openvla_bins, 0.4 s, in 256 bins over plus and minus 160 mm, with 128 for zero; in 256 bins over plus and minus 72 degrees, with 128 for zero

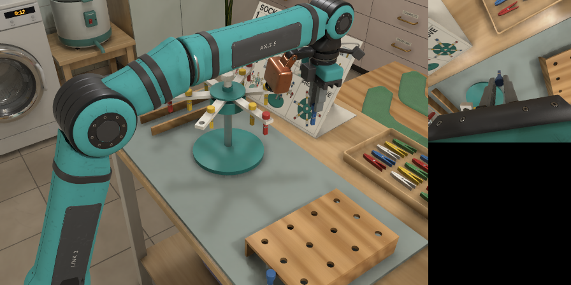R 252 -96 1117, 0 80 60, 36 56 -75, 17. Camera 807, -3 -79 -61

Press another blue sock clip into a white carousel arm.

89 67 125 129 137 131 1
